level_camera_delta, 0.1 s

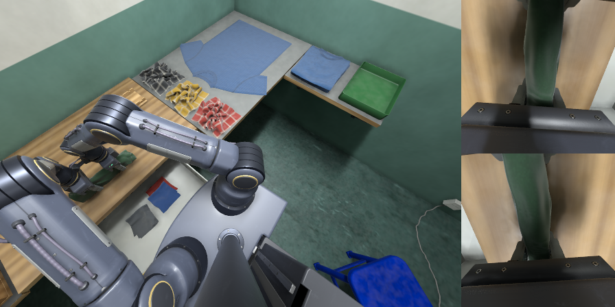R -515 698 246, 0 100 0, -77 1 64, 31. L -592 698 152, 1 100 0, 77 -1 -64, 31. Base. Head -55 66. Camera 1533, 0 91 41, 100 0 0

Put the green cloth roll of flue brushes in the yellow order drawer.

R499496501500501500494 L501496499500501500495 E501500
